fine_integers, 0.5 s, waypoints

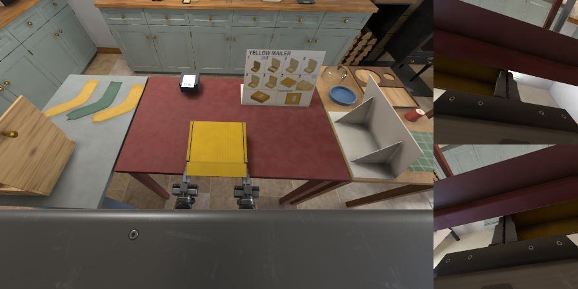R 388 -137 24, 100 -3 6, 3 100 1, 2. L 397 139 24, 100 -3 5, 3 100 -3, 3. Base. Head 0 60. Camera 114 0 755, 50 0 -87, 0 -100 0
38806,-13664,2354,320,15100,-163,235,39687,13916,2359,24,15166,-465,267,0,0,0,0,10478

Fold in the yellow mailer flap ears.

39274,-13751,1852,277,15408,-343,366,40362,13942,1875,75,15360,-304,507,22,0,-3,15,10475
